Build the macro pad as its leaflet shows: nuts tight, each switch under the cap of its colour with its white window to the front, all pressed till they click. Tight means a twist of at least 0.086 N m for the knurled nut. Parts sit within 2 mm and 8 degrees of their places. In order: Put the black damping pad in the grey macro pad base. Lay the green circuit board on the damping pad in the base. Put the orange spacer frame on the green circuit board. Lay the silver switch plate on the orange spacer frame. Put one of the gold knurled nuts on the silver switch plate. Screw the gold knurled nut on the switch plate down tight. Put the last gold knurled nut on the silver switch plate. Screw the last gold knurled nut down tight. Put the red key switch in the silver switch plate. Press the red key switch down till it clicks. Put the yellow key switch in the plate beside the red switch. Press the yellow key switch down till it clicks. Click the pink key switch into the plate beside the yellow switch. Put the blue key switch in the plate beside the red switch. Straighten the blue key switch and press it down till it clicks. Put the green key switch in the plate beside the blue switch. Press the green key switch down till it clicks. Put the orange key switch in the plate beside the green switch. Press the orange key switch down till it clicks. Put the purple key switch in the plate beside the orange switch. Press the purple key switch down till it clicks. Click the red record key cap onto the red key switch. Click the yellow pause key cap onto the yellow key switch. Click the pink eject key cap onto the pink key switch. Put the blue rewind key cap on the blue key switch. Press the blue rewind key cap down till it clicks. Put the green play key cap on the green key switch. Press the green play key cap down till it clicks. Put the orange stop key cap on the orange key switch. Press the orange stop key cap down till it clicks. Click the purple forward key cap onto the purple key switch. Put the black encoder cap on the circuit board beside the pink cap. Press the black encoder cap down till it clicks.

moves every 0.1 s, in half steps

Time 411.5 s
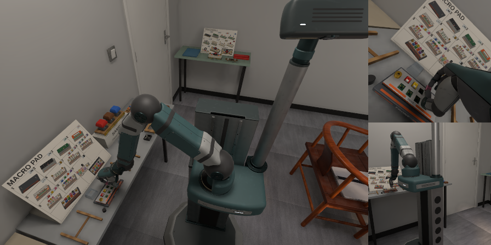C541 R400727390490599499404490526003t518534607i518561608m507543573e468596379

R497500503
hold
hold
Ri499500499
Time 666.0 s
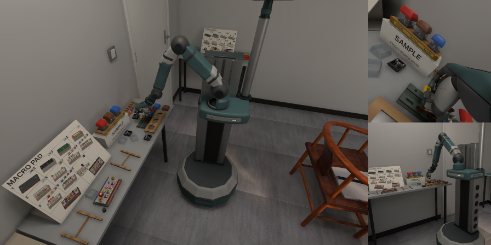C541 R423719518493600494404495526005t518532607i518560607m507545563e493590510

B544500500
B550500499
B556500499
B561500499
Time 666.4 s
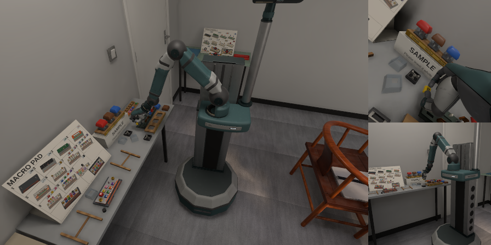C541 R419719499493600495404495526005t518532607i518560607m507545563e489590490

B566500500
B570500499
B572500499
B574500499
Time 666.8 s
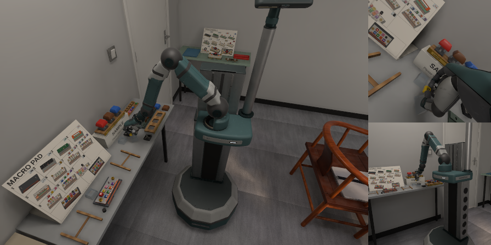C541 R414719475493600495404495527005t518532607i518560607m507545563e484590463

B575500500
B576500499
B575500499
B574500499
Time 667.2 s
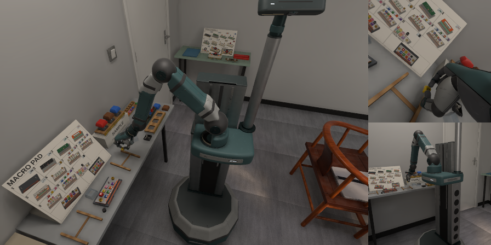C541 R407719441493600495404495527005t518532607i518560607m507545563e478590432

B572500499
B569500499
B565500500
B560500500
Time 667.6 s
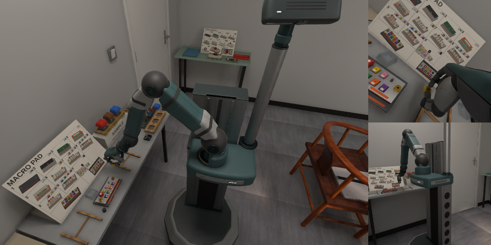C541 R402719413493600495404495527005t518532607i518560607m507545563e472590404

B555500500
B549500499
B543500499
B536500500
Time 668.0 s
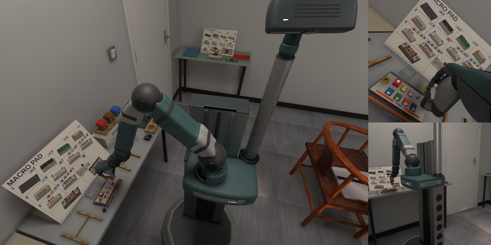C541 R397719392493600495404495527005t518532607i518560607m507545563e468590384

B529500500
B521500500
B513500500
hold
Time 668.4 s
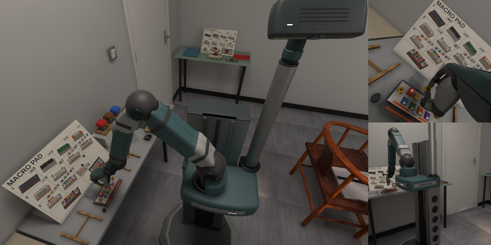C541 R396719383493600495404495527005t518532607i518560607m507545563e466590374

hold
hold
hold
hold
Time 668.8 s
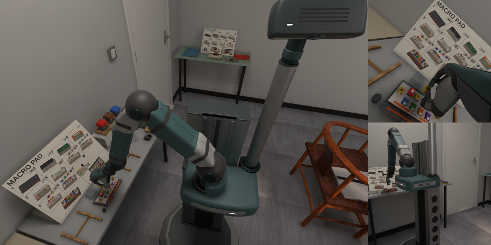C541 R396719383493600495404495527005t518532607i518560607m507545563e466590374

R501518498
R504534498
R503540497502498501500
R503534497
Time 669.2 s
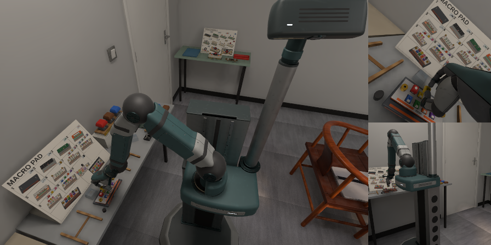C541 R396724383493600495404495527005t518532607i518560607m507545563e463593375

R503522500
hold
R500500500
hold
hold
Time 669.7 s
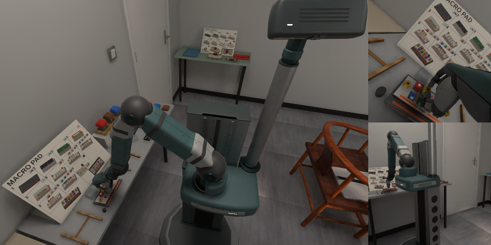C541 R396728382492600495404494526005t518532607i518560607m507545563e461595375

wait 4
R500506500
R499510502
R499510502
R502504501
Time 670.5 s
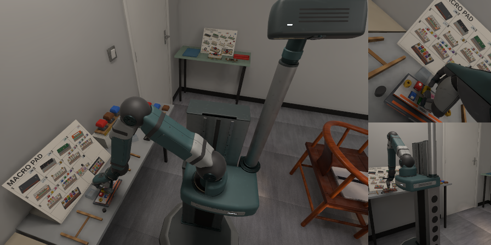C541 R396729383492600495404494526005t518532607i518560607m507545563e460596375

hold
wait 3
R500500500
hold
hold
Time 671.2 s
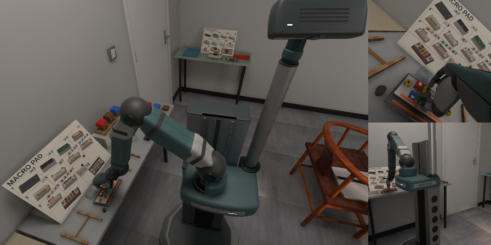C541 R396729383492600495404494526005t518532607i518560607m507545563e460596375

R500504500
R500506500
hold
hold
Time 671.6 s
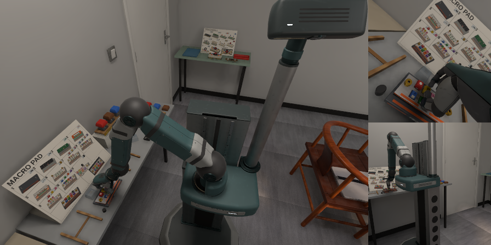C541 R396730383492600495404494526005t518533606i518560608m507545563e460597375

R500502500
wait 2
Rt500504498i501496498
Rt500500501i500499500
Rt500498500i500502500
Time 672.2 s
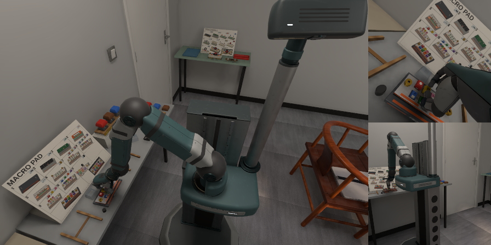C541 R396730383492600495404494526005t518533606i518560608m507545563e460597375

hold
hold
Ri500502500m500499503
R500492500m500500506
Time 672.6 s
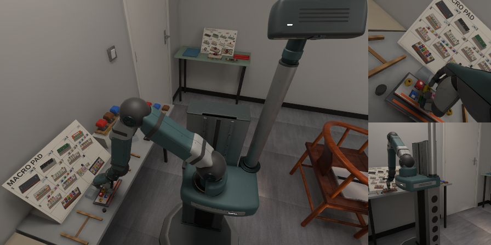C541 R396730383493600495404494526007t518531606i518562608m507544564e460597375

R500480500m500500506
R500466500m500500506
R501456498m500500505
R500454500m500499504
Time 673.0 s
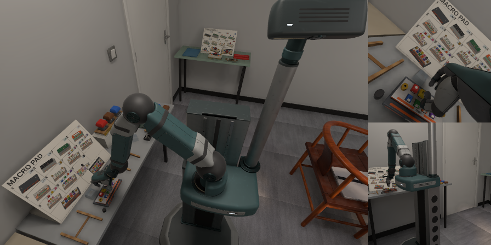C541 R396723383492600495404494526008t518531606i518563608m507544572e463593375

R500462500
R500476500
R500490500
hold
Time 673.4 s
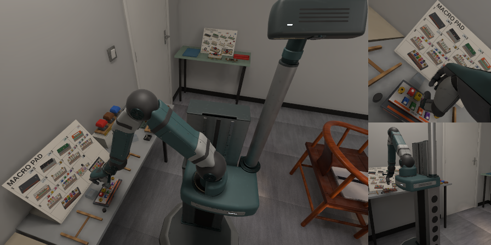C541 R396718383492600495404494526007t518531606i518563608m507543574e467589374

hold
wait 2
B499500500
B494500500
B486500500
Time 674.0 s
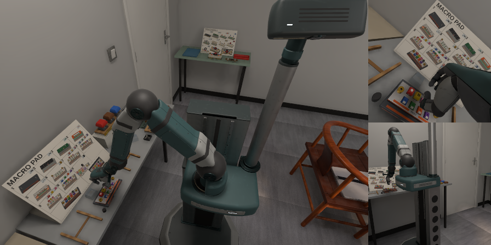C541 R396718384492600496404494526007t518531606i518563608m507543574e467589375

B477500500
B470500500
B463500500
B456500501
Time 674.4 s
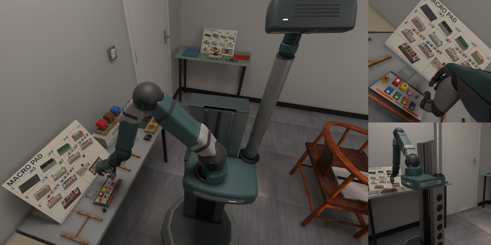C541 R399718397492600495404494526007t518531606i518563608m507543574e470589386

B450500501
B444500501
B439500500
B435500501
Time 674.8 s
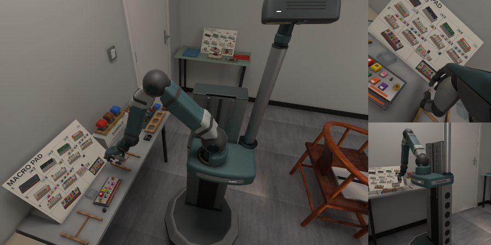C541 R404718420492600495404494526007t518531606i518563608m507543574e474589408

B431500501
B428500501
B426500500
B425500500
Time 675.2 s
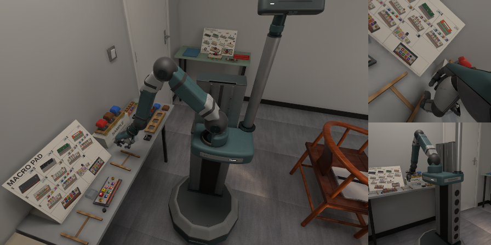C541 R410718449492600495404494526007t518531606i518563608m507543574e480589437

B425500501
B425500501
B426500501
B427500501
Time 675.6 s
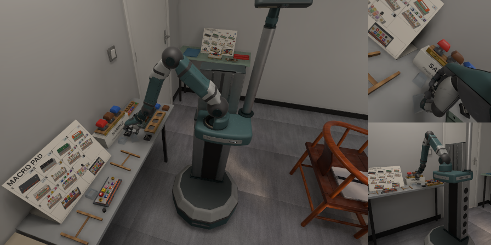C541 R416718479492600495404494526007t518531606i518563608m507543574e486589467

B431500501
B434500500
B439500500
B444500500
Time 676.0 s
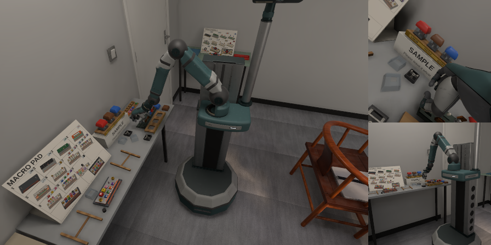C541 R421718505492600495404494526007t518531606i518563608m507543574e491589494

B449500501
B455500501
B462500500
B469500500
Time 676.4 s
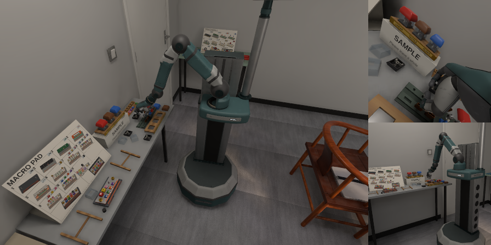C541 R424718521492600495403494526007t518531606i518563608m507543574e495589513

B477500500
B485500500
B492500500
hold
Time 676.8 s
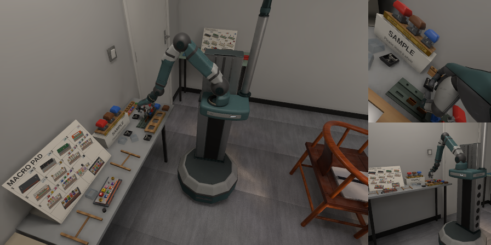C541 R425718528492600495403494525007t518531606i518563608m507543574e496589520

hold
R484504513
R468506528503502500500
R450510547503504500500
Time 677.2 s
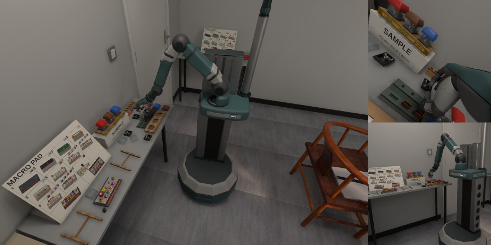C541 R421719532493600496404494526007t518531606i518563608m507543574e495590521

R438514558504504498500
R429516566504504498500
R425516571504504498500
R424514572506504499500
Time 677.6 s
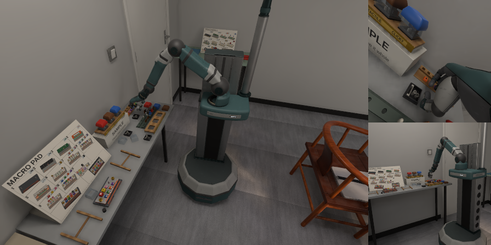C541 R406723545495600499404495529007t518531606i518563608m507543574e488599527

R425516571506502499500
R432522566506502499500
R441528558
R464534537
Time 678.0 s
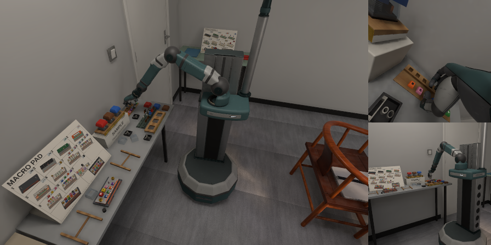C541 R393728558496600502405495530007t518531606i518563608m507543574e482611532

R483536520502500501500
R495524506
R499508502
hold
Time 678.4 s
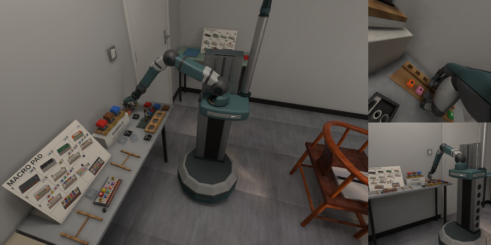C541 R392732559495600503405495530007t518531606i518563608m507543574e480616534

hold
hold
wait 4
R498510490
R495522481497500500500
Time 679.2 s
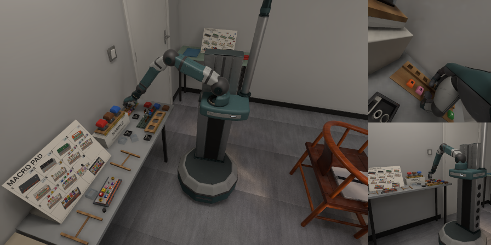C541 R391732559495600502405495530007t518531606i518563608m507543574e480617534

R494528482
R498522493
R501512498
hold
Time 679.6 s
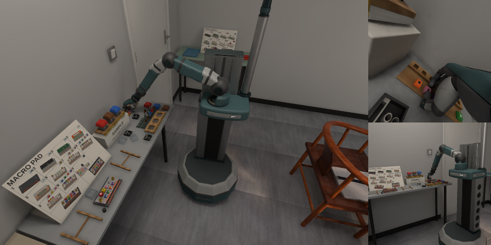C541 R391736556495600501405495530007t518531606i518563607m507543574e478620533

hold
R500504500i499500501
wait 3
Rt499505500i500496501
hold
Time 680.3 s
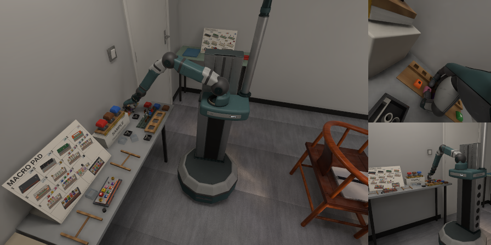C541 R391736556495600501405494530004t518533606i518561608m507543574e478620533

Ri501495500
Rt500499499i500499499
Rt501502498i501496498m500500499
Rt501505497i501494497m500500497
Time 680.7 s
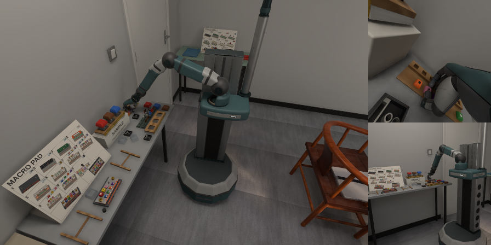C541 R391736556495600501405495530004t517532606i518560608m507543573e478620533

R500498500t501507497i501493497
R501486498m500500497
R500468500m500500497
R502454501t500508497m500500497
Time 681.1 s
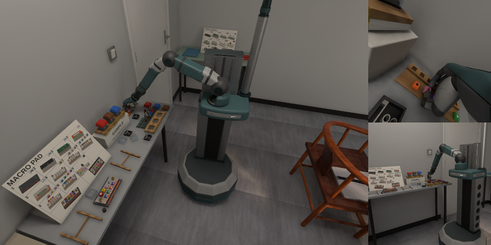C541 R391732556495600501405495530004t518533606i518560608m507543569e479617533

R502452501m500500497
R500458500
R500472500m500500497
R500486500
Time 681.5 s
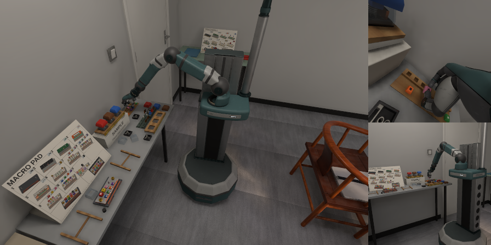C541 R391725556495600501405495530004t517533607i518560608m507543566e482612532

hold
Rm500501498
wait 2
R521498491
R542494481500498500500
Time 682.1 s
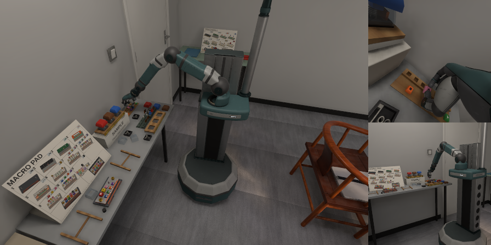C541 R392725556495600501405495530004t517533607i518560608m507544564e482610532

R567488470
R582488464500498500500
R593488460500498500500
R598486457500498500500
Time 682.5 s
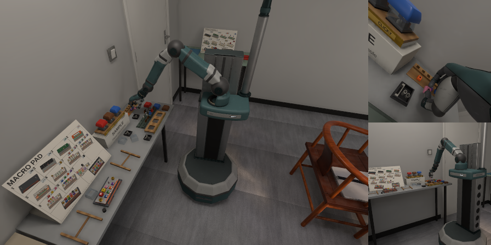C541 R406723550494600502404494529004t517533607i518560608m507544563e489599529

R596486457500498500500
R587488461500498500500
R567492470
R548494477500498497500
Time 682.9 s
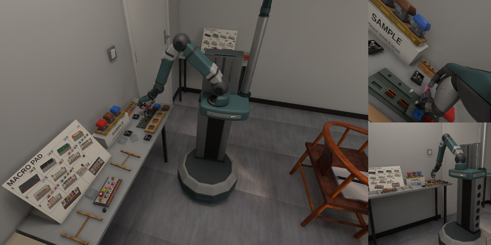C541 R426720541493600502404493527004t517533607i518560608m507544563e496590526

R526498488
hold
hold
hold
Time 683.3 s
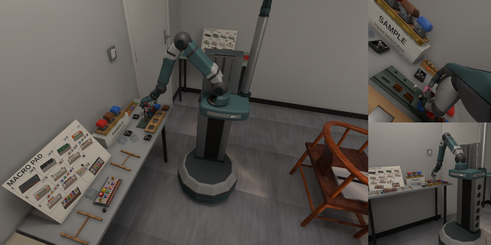C541 R429719540494600501404494527004t517533607i518560608m507544563e497589525

hold
hold
B503500500
B509500500
B517500500
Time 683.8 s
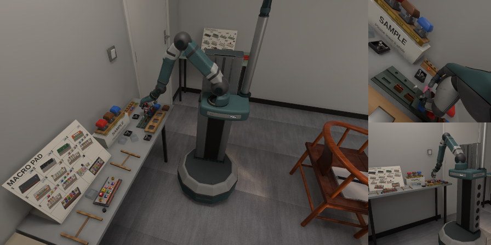C541 R429719539494600501404494527004t517533607i518560608m507544563e497589524

B525500500
B533500499
B539500499
B545500499
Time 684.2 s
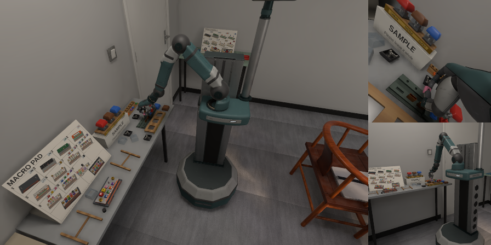C541 R426719526494600501404494527004t517533607i518560608m507544563e494589511

B551500499
Rt501508495m500501499 B557500498
B562500498
B566500498
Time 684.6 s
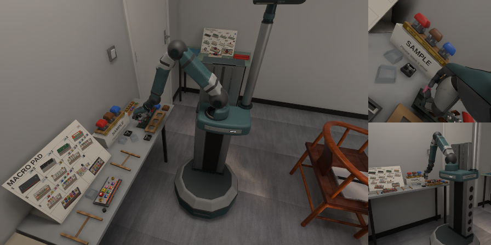C541 R422719504494600501404494527004t518533607i518560608m507545563e490589489

B569500498
B572500498
B574500498
B576500498
